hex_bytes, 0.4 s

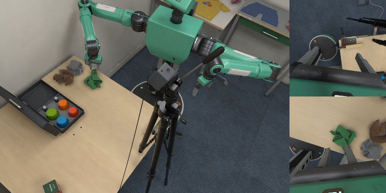R -233 1214 1089, 0 100 1, -100 0 7, 41. L 430 977 773, 0 100 1, -80 0 -61, 110. Base. Camera 1418, 9 81 58, 99 -11 0

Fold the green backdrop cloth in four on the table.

82C7BC8C57F9801BAFA0A800800800800800800000800800800
